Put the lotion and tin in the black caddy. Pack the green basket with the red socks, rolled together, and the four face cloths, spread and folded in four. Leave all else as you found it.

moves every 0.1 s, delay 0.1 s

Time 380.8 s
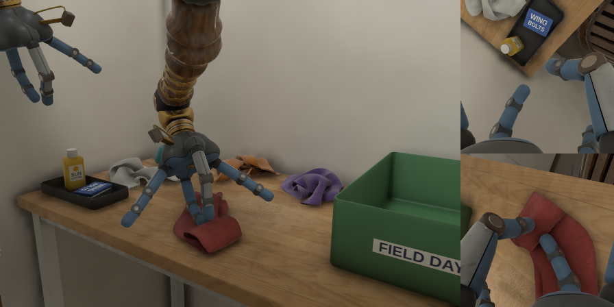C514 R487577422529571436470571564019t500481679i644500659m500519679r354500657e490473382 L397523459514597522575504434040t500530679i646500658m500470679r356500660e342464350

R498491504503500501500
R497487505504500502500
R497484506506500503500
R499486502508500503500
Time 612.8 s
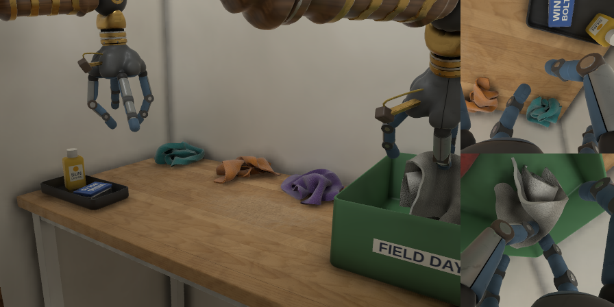C514 R592545412528587541549450571004t500490679i585500680m500514681r416500680e480475335 L434541486504600507409507460037t500528679i644500660m500472679r356500659e358473406

R491498488494500504500
R493498491496500503500
R495498494497500502500
R497499496m500496498
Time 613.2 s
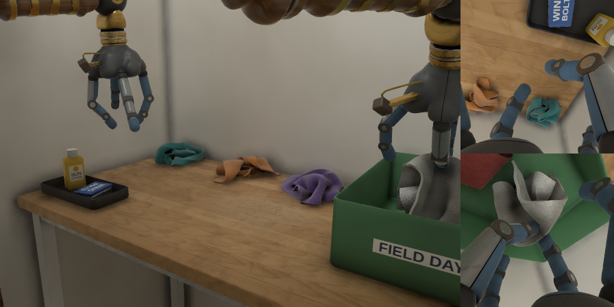C514 R589545407524591535551458575004t500490679i585500680m500513681r416500680e479475335 L434541485504600507409507460037t500528679i644500660m500472679r356500659e358473406

hold
hold
hold
hold
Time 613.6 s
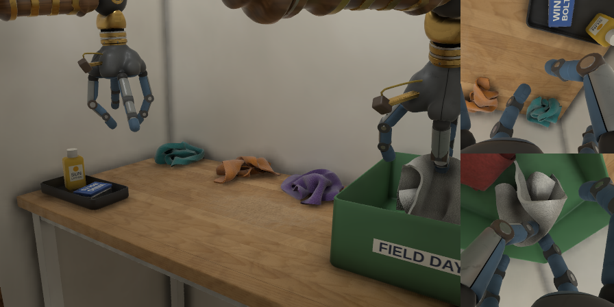C514 R588545406523591534552459575004t500489679i585500680m500513681r416500680e479475335 L434541486504600507409507460037t500528679i644500660m500472679r356500659e358473406

hold
hold
R500495499
R500490500499500501500
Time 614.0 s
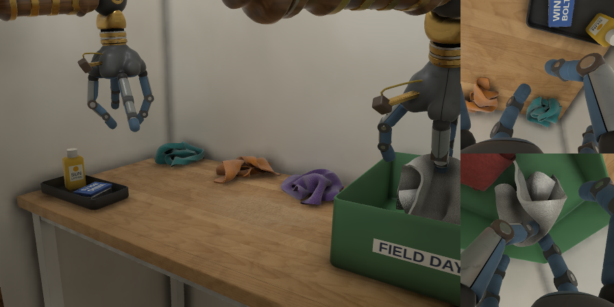C514 R588545406523591534552459575004t500489679i585500680m500513681r416500680e479475335 L434541485504600507409507460037t500528679i644500660m500472679r356500659e358473406

R500485501
R501480502499500501500
R501477502498500501500
R501475502498500501500
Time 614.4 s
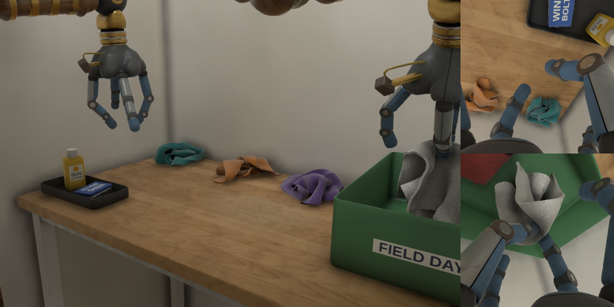C514 R589537407522592532552461576004t500489679i585500680m500513681r416500680e480475335 L434541485504600507409507460037t500528679i644500660m500472679r356500659e358473406

R500475502498500502500
R498477503
R495478504499499501500m500496498
R492479505499499501500
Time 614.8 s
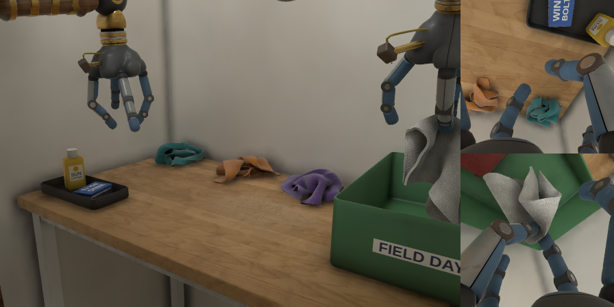C514 R588527408520593530553464577004t500489679i585500680m500513681r416500680e483475337 L434541486504600507409507460037t500528679i644500660m500472679r356500659e358473406

R489481505499499501500
R486483506499498500500
R483484507499498500500
R482485507500498501500
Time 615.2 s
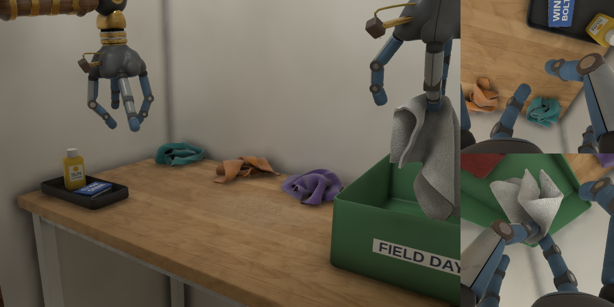C514 R583519411519594529551465578004t500489679i585500680m500513681r416500680e483475337 L434541485504600507409507460037t500528679i644500660m500472679r356500659e358473406

R480487507500498501500
R479489507500498500500
R479490507500498500500
R479492507500498500500
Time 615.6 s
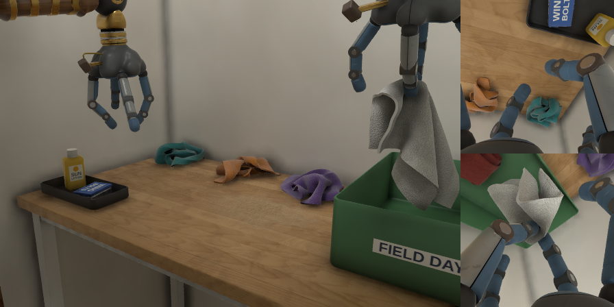C514 R574513415518594529549465580004t500489679i585500680m499513681r416500680e480475336 L434541486504600507409507460037t500528679i644500660m500472679r356500659e358473406

R478495507500497500500
R477497506500497500500
R476498506499497500500
R475499506499497500500
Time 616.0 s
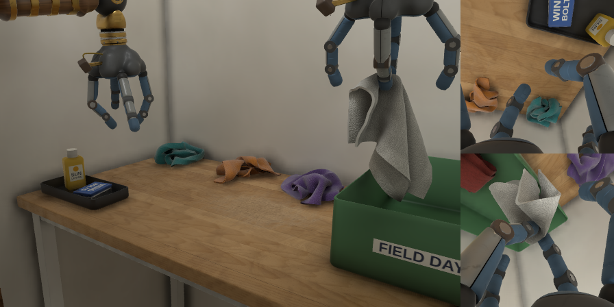C514 R565512418518594530546466582004t500489679i585500680m499513681r416500680e476475333 L434541486504600507409507460037t500528679i644500660m500472679r356500659e358473406

R476501506
R476501506500498501500
R475501506499497501500e490499497
R477501505499497500500e491499497
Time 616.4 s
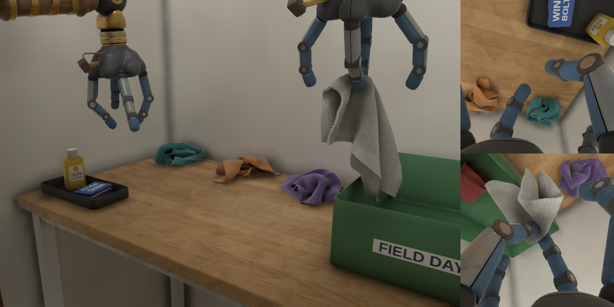C514 R554512421516594529543467584004t500489679i585500680m499513681r416500680e472474330 L434541486504600507409507460037t500528679i644500660m500472679r356500659e358473406

R487500503500498500500
hold
R499499499
hold
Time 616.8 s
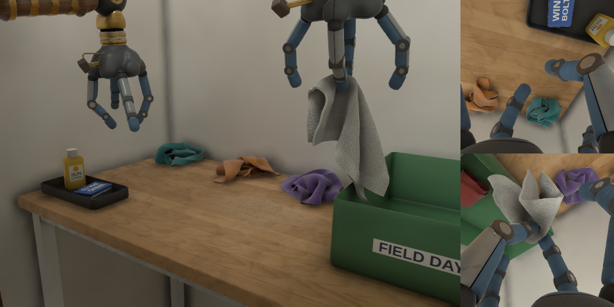C514 R549512422516594529541467585004t500489679i585500680m499513681r416500680e469474329 L434541486504600507409507460037t500528679i644500660m500472679r356500659e358473406

hold
R490500502500499500500
R479500505499498500500
R475500506499497499500
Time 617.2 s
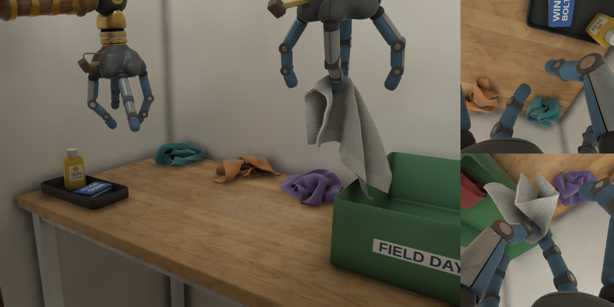C514 R546513423515595529540467586004t500489679i585500680m499513681r416500680e469474328 L434541486504600507409507460037t500528679i644500660m500472679r356500659e358473406

R475501506500497499500
R475502506500498500500
R476502505499498500500
R477503505499498501500
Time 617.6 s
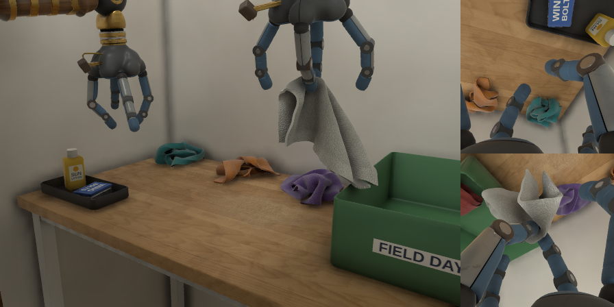C514 R535513426515595528537468587004t500489679i585500680m499513681r416500680e465473325 L434541486504600507409507460037t500528679i644500660m500472679r356500659e358473406

R478505505500498501500
R478507505500498500500
R478508505
R478510504500499501500
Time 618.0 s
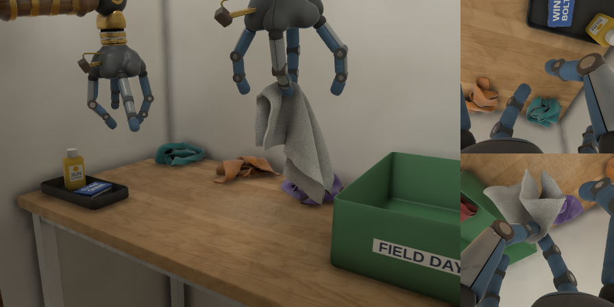C514 R525516429514595528534469589004t500489679i585500680m499513681r416500680e463472322 L434541486504600507409507460037t500528679i644500660m500472679r356500659e358473406

R478512504
R479513503
R479512504500500501500
R480512504
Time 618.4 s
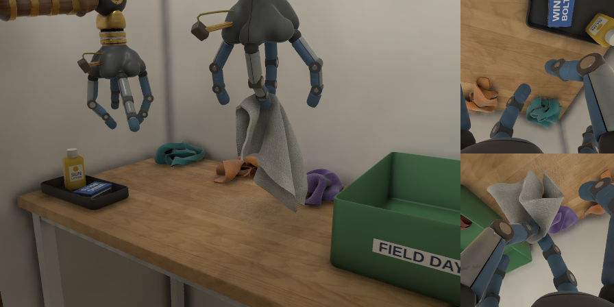C514 R515522431513595528534470589004t500489679i585500680m499513681r416500680e461471319 L434541486504600507409507460037t500528679i644500660m500472679r356500659e358473406

R479513504
R479513503
R479513503500500501500
R479512504
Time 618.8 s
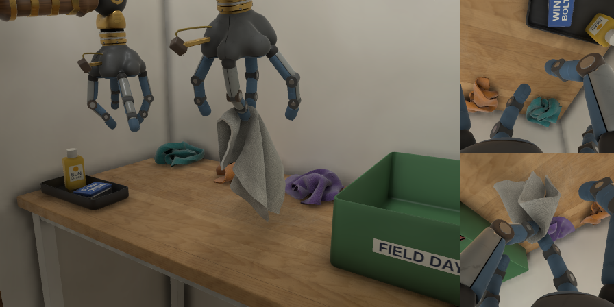C514 R505528433512595527534470589004t500489679i585500680m499513681r416500680e460471318 L434541486504600507409507460037t500528679i644500660m500472679r356500659e359473406

R480512503
R480512503500499501500
R480512504
R481511504500500501500e497500502
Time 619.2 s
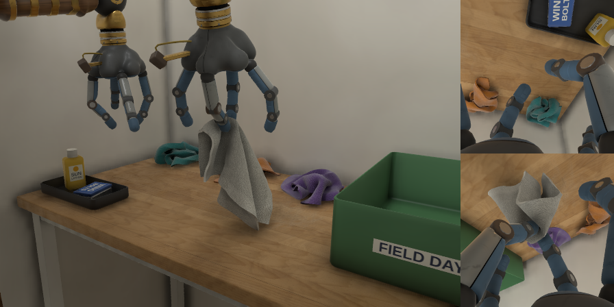C514 R496534436511596527534471589004t500489679i585500680m499513681r416500680e459471317 L434541486504600507409507460037t500528679i644500660m500472679r356500659e359473406

R484510502
R487508501
R490505501
hold
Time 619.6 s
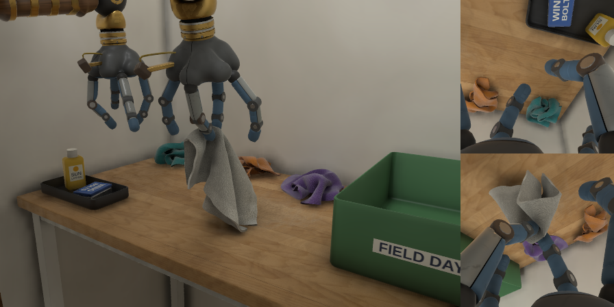C514 R489538437510596527535471589004t500489679i585500680m499513681r416500680e458470317 L434541486504600507409507460037t500528679i644500660m500472679r356500659e359473406

R500500499
hold
hold
hold
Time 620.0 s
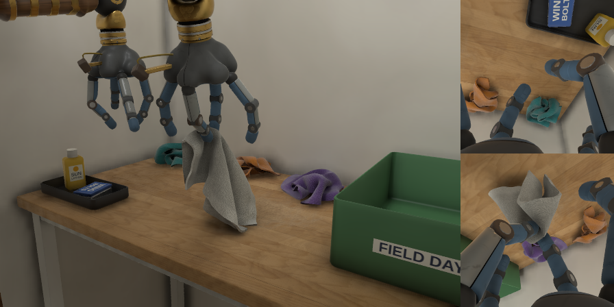C514 R489538437510596527535471589004t500489679i585500680m499513681r416500680e458470317 L434541486504600507409507460037t500528679i644500660m500472679r356500659e359473406

hold
R500499498499500500500
hold
hold
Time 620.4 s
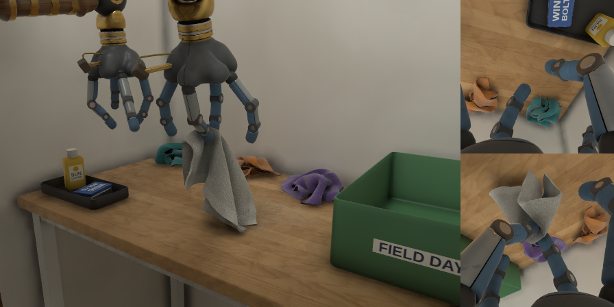C514 R489538437510596526535472590004t500489679i585500680m499513681r416500680e458471317 L434541486504600507409507460037t500528679i644500660m500472679r356500659e359473406

hold
hold
hold
hold
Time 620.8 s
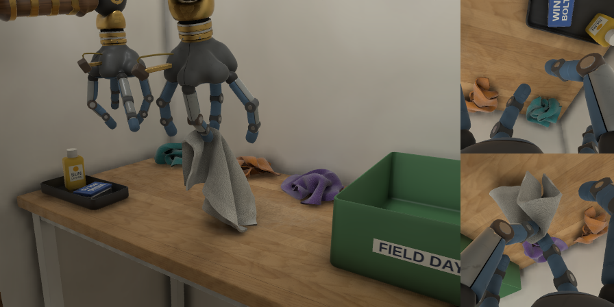C514 R489538437510596526535472590004t500489679i585500680m499513681r416500680e459471317 L434541486504600507409507460037t500528679i644500660m500472679r356500659e359473406

R501499501500498500500
R502498503500496499500
R503497504499495499500
R503496505498493499500
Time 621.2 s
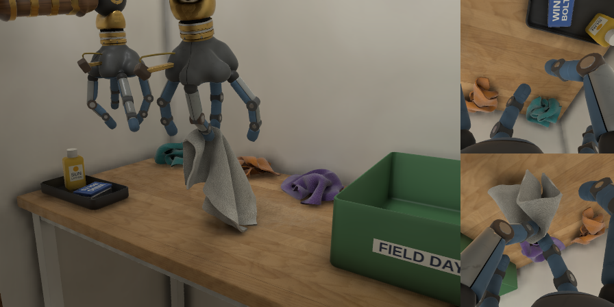C514 R490538438510596526531472591004t500489679i585500680m499513681r416500680e459471318 L434541486504600507409507460037t500528679i644500660m500472679r356500659e359473406

R504495507498491499500
R504495509498490499500
R504495509497490498500
R504495509497490498500
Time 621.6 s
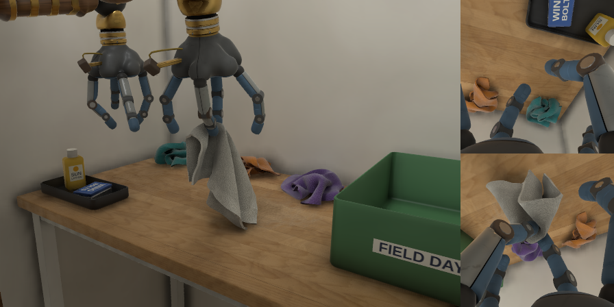C514 R491536442508597524517475595004t500489679i585500680m498513681r416500680e464472322 L434541486504600507409507460037t500528679i644500660m500472679r356500659e359473406

R504495508497490499500
R504494508498490499500m502496498
R505494509498490499500
R504495509497490499500
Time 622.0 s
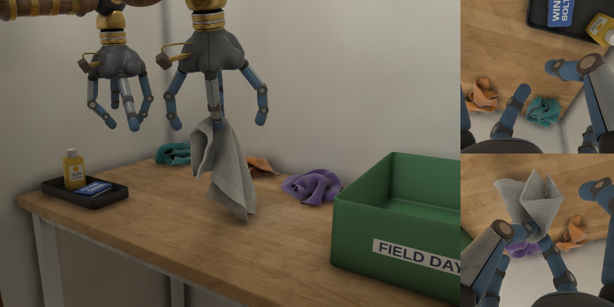C514 R493534446507597521501479598004t500489679i585500680m498513681r416500680e469474328 L434541486504600507409507460037t500528679i644500660m500472679r356500659e358473406

R504495509498490498500
R504495508498490498500
R504495508498490499500
R504495508498490499500
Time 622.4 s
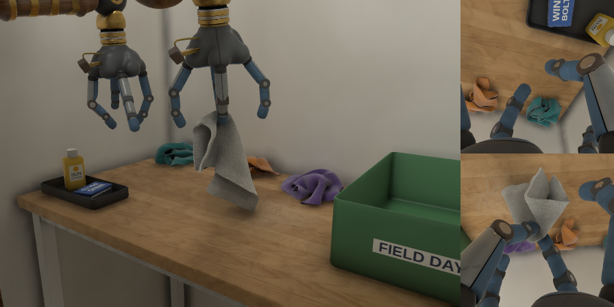C514 R495532450507598519487482598004t500489679i585500680m498513681r416500680e474475334 L434541486504600507409507460037t500528679i644500660m500472679r356500659e358473406

R505496508498490498500
R505498508498490498500
R504499507498490499500
R504500506498490499500
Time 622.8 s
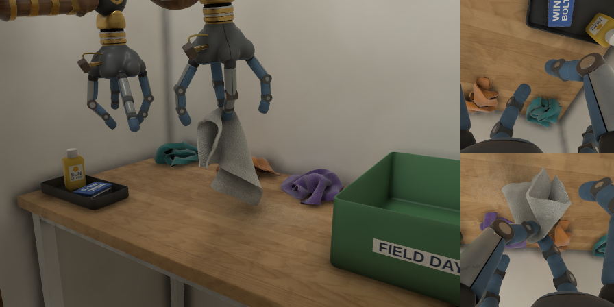C514 R497531455506598516469486594004t500489679i585500680m498513681r416500680e478475340 L434541486504600507409507460037t500528679i644500660m500472679r356500659e358473406

R505500506499490499500
R504500506499490499500
R504500506499490499500
R505500506499490499500
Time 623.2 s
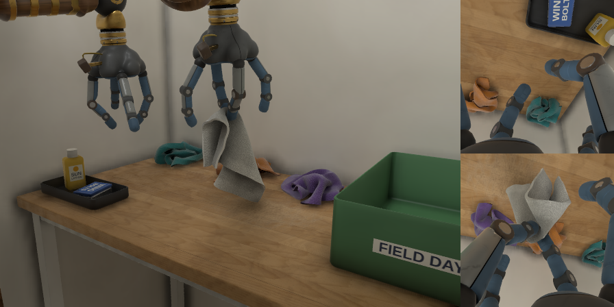C514 R499531458505599515455489588004t500489679i585500680m498513681r416500680e481475344 L434541486504600507409507460037t500528679i644500660m500472679r356500659e358473406

R505500506498490499500
R505500506498490498500
R504500506499490498500
R504501506499490499500
